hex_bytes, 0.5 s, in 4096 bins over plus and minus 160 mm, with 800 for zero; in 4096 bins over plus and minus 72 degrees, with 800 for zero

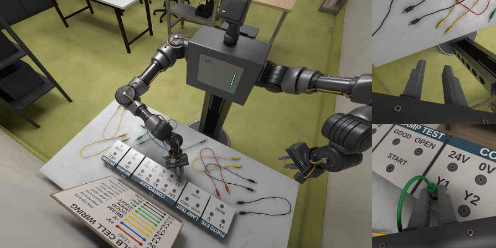R -9 871 222, 15 70 -70, -98 1 -20, 13. L 404 616 222, -10 96 26, -50 -28 82, 26. Base. Camera 946, 2 84 53, 100 -3 0

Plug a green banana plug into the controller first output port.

78D80086D800800800FF6800800800800800800C2F800800800
